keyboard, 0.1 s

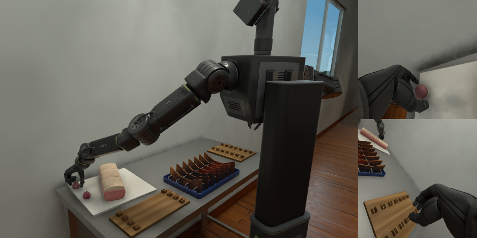R 468 380 1435, -25 97 8, -92 -26 30, 15, tips 13 26 105, 18 54 105, 4 53 105, -11 54 102, -24 55 91. L -457 538 984, 0 100 0, 97 0 -23, 28, tips 12 -12 105, 13 -68 105, 5 -37 62, -9 -33 56, -18 -33 50. Base. Camera 572, 0 23 97, 100 -2 0

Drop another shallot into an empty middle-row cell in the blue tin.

R> x1 L> x7 index 0 1 0
